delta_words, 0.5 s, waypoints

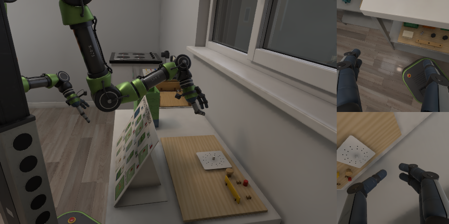R 183 404 941, 60 77 23, 21 -43 88, 25, tips 0 -21 145, 12 21 146, -12 20 146. L -457 566 1185, 42 84 34, 36 19 -91, 126, tips 0 75 145, 12 -74 147, -12 -74 147. Base. Camera 1513, 2 41 91, 100 -5 0

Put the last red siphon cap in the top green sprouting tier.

R right 57 down 29 near 64 tipaway 27 cw 25 tipleft 9 close 1t500500500i500500500m500500500 L right 0 B500500500
